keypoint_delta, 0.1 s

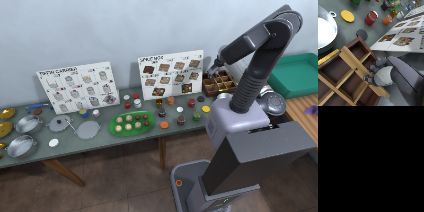R 373 837 913, 35 93 9, -92 36 -16, 1, tips 13 33 105, 21 47 105, 6 47 105, -8 36 47. Base. Camera 916, -2 78 62, 100 2 0

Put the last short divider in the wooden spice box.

R500507500496503500504499501t503513495i498493497m499493496r500500500 B500500500
